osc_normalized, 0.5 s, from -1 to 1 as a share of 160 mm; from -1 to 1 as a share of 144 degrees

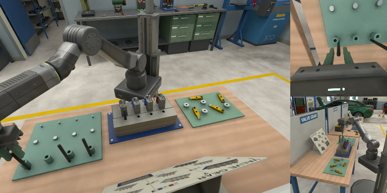R 778 -78 101, 0 0 -100, -63 77 0, 27. Base. Camera 819 437 561, -70 -34 -63, -43 90 -1

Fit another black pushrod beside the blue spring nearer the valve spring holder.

[-0.003, 0.008, 0.139, 0.000, 0.000, 0.000, 0.84, 0.000, 0.000, 0.000]
